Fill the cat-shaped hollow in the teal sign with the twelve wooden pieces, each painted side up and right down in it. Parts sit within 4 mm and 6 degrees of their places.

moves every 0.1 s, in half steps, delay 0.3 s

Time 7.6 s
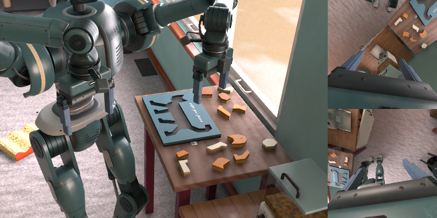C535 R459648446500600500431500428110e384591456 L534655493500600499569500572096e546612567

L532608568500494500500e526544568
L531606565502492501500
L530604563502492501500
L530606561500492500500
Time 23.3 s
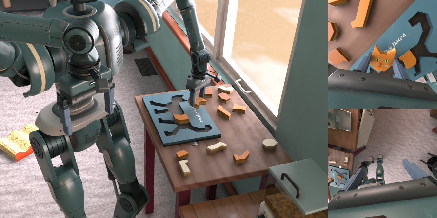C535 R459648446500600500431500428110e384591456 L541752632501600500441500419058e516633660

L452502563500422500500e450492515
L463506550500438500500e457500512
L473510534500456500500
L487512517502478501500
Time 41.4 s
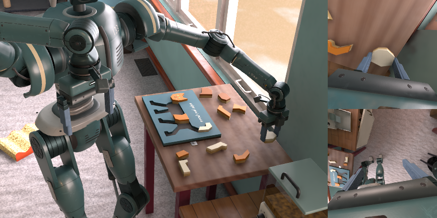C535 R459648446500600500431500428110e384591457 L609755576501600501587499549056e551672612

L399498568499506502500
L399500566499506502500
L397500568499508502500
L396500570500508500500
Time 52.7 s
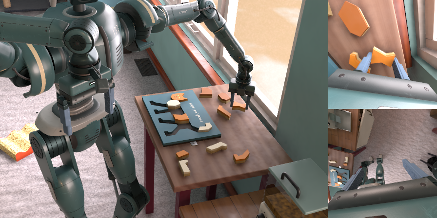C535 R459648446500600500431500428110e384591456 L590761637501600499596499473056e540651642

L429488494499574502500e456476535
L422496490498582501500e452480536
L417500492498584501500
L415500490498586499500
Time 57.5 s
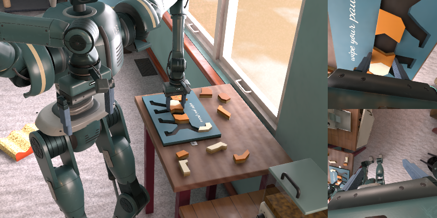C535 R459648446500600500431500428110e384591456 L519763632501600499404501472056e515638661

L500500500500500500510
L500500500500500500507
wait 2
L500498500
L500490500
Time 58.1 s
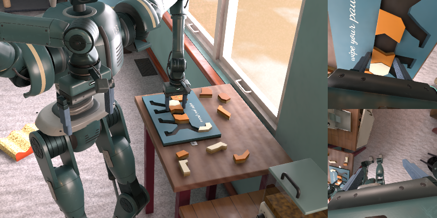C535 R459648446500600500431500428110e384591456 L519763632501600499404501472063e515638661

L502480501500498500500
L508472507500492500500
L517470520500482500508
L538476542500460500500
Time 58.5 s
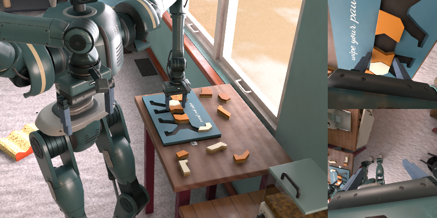C535 R459648446500600500431500428110e384591456 L519761632501600499404501471063e515638661

L555486560501442498500
L557494562501442498500
L549500554500448500500
L548502551500450500500e543492475
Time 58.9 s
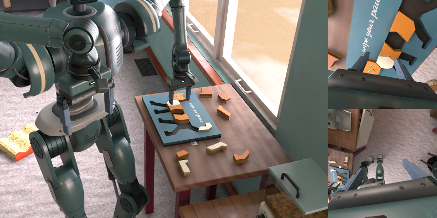C535 R458648446500600500431500428110e384591456 L525756638501600499413500451071e512631661

L549502554500450500500e530500484
L551504554501448498500
L551506554501446498500
L549506554500446500500
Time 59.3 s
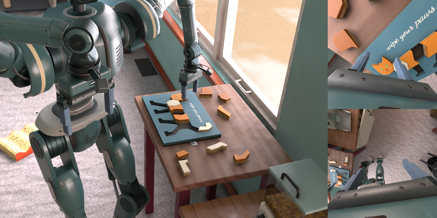C535 R459648446500600500431500428110e384591456 L536756650501600500438500421071e519628657

L553508559500442500500
L557512562500440500500
L542510548500454500500
L522506525500476500500
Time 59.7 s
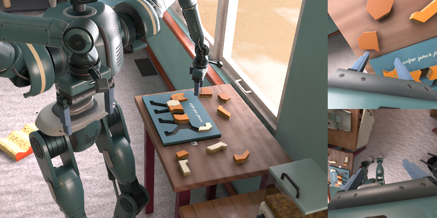C535 R459648446500600500431500428110e384591456 L548757662501600500475500403071e518632658

hold
L501502502
L500500500500500500500
L500500500
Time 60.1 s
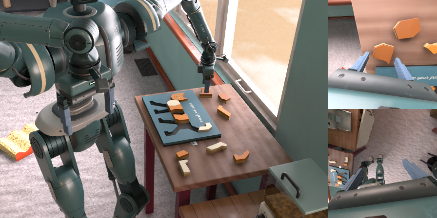C535 R459648446500600500431500428110e384591456 L556759671501600499503499400071e520638658

hold
hold
L498510499
L498522499
L498526499501498498500
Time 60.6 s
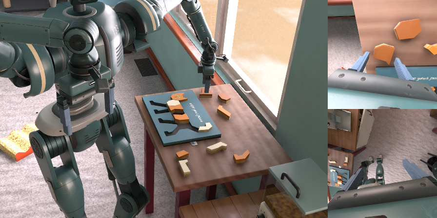C535 R459648446500600500431500428110e384591456 L556759671501600499504499400071e520638658

L499524502
L500518500
L500512500
L500506500
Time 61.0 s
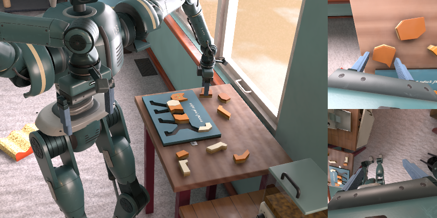C535 R459648446500600500431500428110e384591456 L555763671501600499504499400071e522641657

hold
L500500500
L500500500500500500481
hold
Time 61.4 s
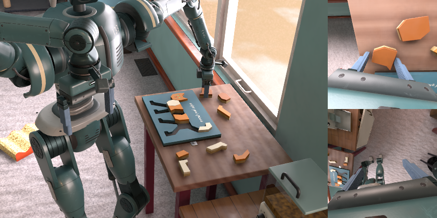C535 R459648446500600500431500428110e384591456 L555765670502600499504499400071e524643656

L500500500
hold
hold
hold
L500500500500500500495
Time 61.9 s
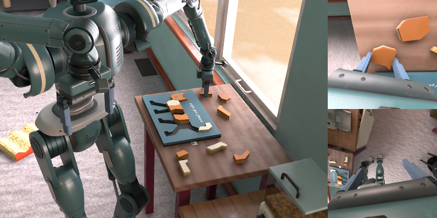C535 R459648446500600500431500428110e384591456 L555765670502600499504499400057e524643656

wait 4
L498490499
L498478499
L498464499
L497454495499504502500
L490454476499514502500
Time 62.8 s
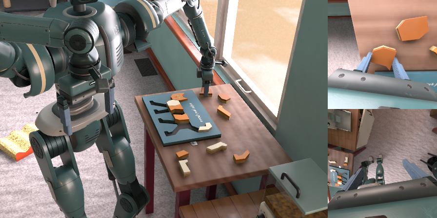C535 R459648446500600500431500428110e384591456 L555764670502600499504499400056e523643657

L481458451500528500500
L468472418500546500500
L458488394500558500500
L459498396498556499500
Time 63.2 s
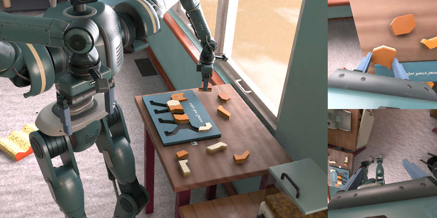C535 R459648446500600500431500428110e384591456 L553755667501600500497500400056e519635658

L463500406498552501500e527486479
L463502412498550501500e513498491
L458502400500556500500e501516502
L455502385500564500500e500528508
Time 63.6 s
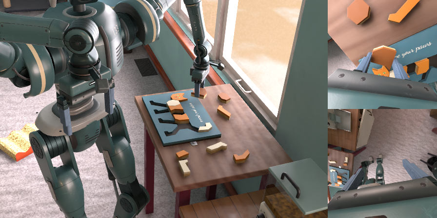C535 R459648446500600500431500428110e384591456 L545752646501600500457500409056e523625654

L454502378500568500500
L455504383500568500500
L462506403500556500500
L473510430500540500500
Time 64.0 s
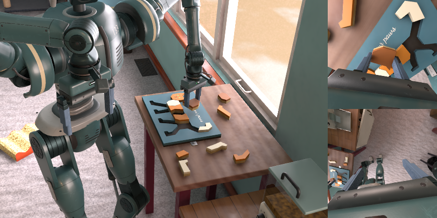C535 R459648446500600500431500428110e384591456 L535752623501600499423500437056e524628654

L485512460498522499500
L494514486498508499500
L498510499500502500500
L499508502
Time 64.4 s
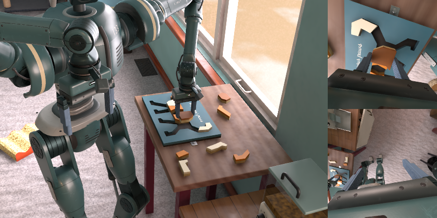C535 R459648446500600500431500428110e384591456 L528753604501600499405501469056e530638651

hold
hold
hold
hold
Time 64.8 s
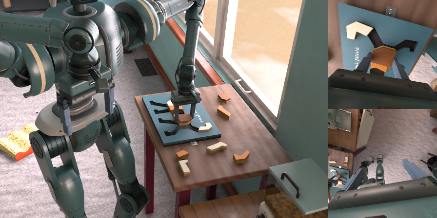C535 R459648446500600500431500428110e384591456 L527756604501600499404501471056e532641650

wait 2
L500502500
L500506500
L500508500
L500510500
L500510500
L500510500
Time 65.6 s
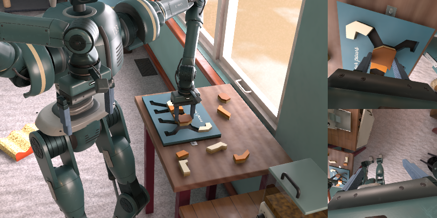C535 R459648446500600500431500428110e384591456 L527756604501600499404501471056e532642650

L500510500
L500510500
L500510500
L500510500
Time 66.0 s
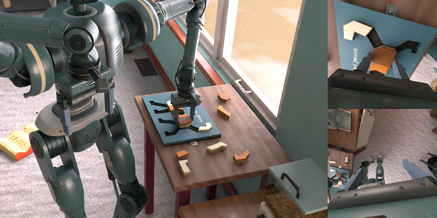C535 R459648446500600500431500428110e384591456 L527759604501600499404501471056e533644649

L500510500
L500508500
L500508500
L500508500
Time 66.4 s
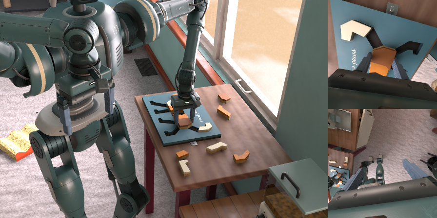C535 R459648446500600500431500428110e384591456 L527761604501600499404501471056e534645648

hold
L500500500
hold
hold
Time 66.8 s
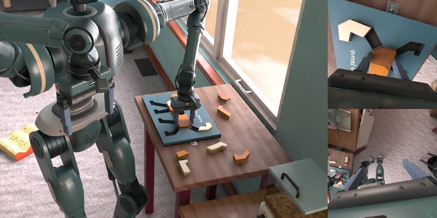C535 R459648446500600500431500428110e384591456 L527762604501600499404501471056e535647648

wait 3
L500500500500500500510
L500500500500500500507
hold
hold
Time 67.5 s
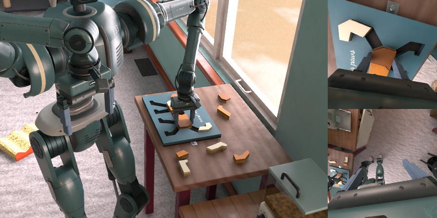C535 R459648446500600500431500428110e384591456 L527762604501600499404501471056e535647648

L500498500
L500492500
L502482499
L506474495500502500500
L516470488500508500470
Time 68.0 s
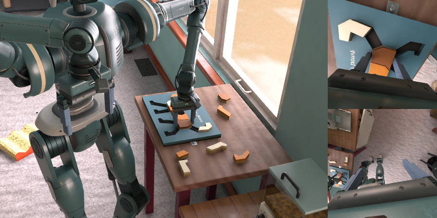C535 R459648446500600500431500428110e384591456 L527762604501600499404501471063e535647648

L538476469500518500500
L558486450500526500500
L579494438500534500500
L590498428500540500500
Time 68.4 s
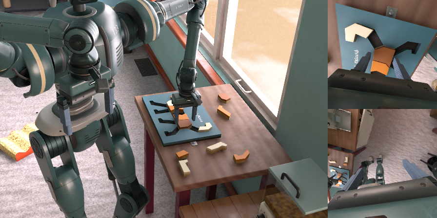C535 R459648446500600500431500428110e384591456 L529757602501600499404501474060e533643649

L591500424500542500500
L591502424500542500500
L593502425502542501500
L593502425502542501500
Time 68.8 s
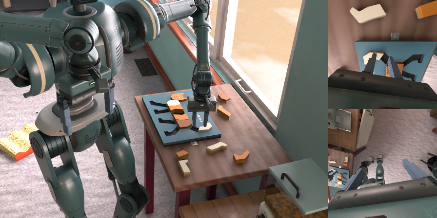C535 R459648446500600500431500428110e384591456 L545755589501600499400501498033e537650645

L593506425500542500500e534542433
L592508427500542500500e535538423
L582510434501538498500
L568510445501532498500
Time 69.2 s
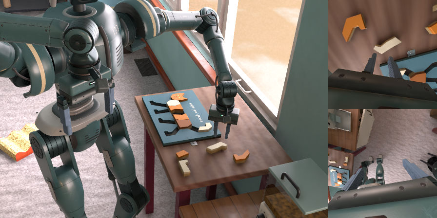C535 R459648446500600500431500428110e384591456 L565755573500600500404500529033e544661634

L546508463500522500500
L524506482500512500500
hold
L502502501
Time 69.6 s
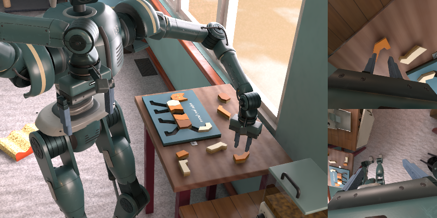C535 R459648446500600500431500428110e384591456 L582757558500600500416500554033e551669617

hold
hold
hold
L501510504501498498500
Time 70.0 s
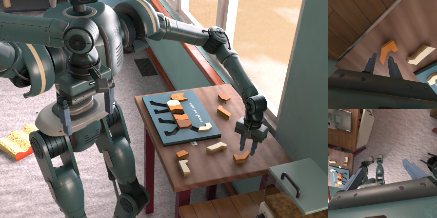C535 R459648446500600500431500428110e384591456 L585758555499600500419500559033e551670614

L502520507499496498500
L500526506
L499524502500498500500
L500520500
L500512500
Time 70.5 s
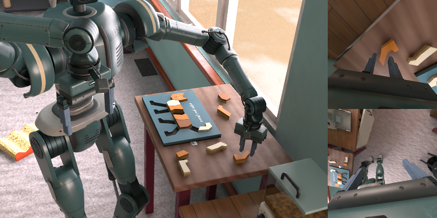C535 R459648446500600500431500428110e384591456 L586760556500600500418500558033e551671614

L502506501
L500502500
hold
L500500500500500500481
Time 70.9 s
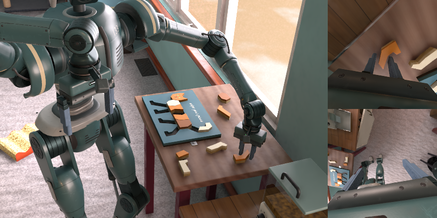C535 R459648446500600500431500428110e384591456 L586764557500600500418500557033e551673612

hold
hold
hold
hold
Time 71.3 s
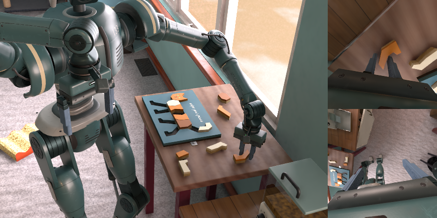C535 R459648446500600500431500428110e384591456 L586765557500600500418500557025e551673612

hold
L500490500500500500495
L500478500
L500466500
L495458503
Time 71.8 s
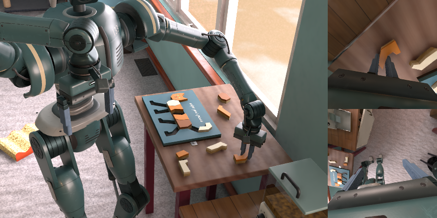C535 R459648446500600500431500428110e384591456 L586764557500600500418500557018e551673612

L480458511500498500500
L460462522
L433474537500496500500
L409488548500494500500
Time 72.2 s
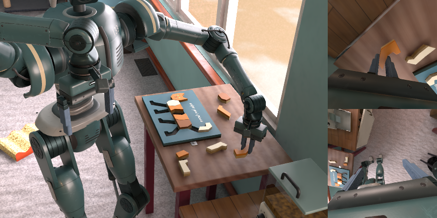C535 R459648446500600500431500428110e384591456 L585757557501600500418501557018e551670615

L397498553499494502500
L393500554499494502500
L392498556499494502500
L392498556500494500500
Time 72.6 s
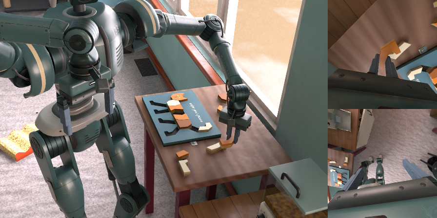C535 R459648446500600500431500428110e384591456 L569752566502600500416502554018e548664627

L393500554500494500500
L392500556499494502500
L394500555499494502500
L402502551
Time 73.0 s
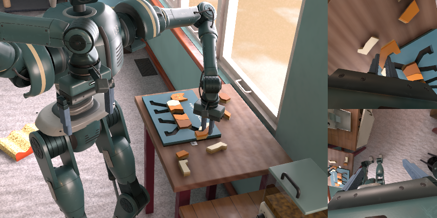C535 R459648446500600500431500428110e384591456 L546752578502600499413502550018e541656640

L424506538500496500500
L447510526
L473514515
L490514505
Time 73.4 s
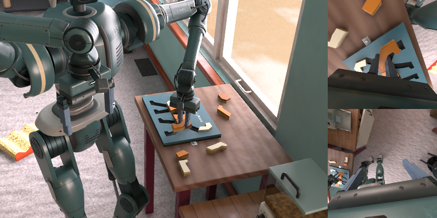C535 R459648446500600500431500428110e384591456 L524752590501600499412502547018e536650646

L498510501
L500506500
hold
hold
